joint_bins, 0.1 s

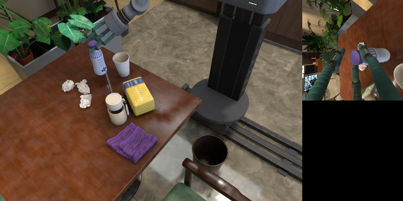R joints 88 -75 68 82 -147 38 -5, 673 -414 970, 66 -53 -53, -75 -52 -41, 49. Torso joints 859. Camera 1153 416 1626, -46 -45 -77, -64 77 -6

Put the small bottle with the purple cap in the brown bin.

125 128 118 133 131 125 119 91 128
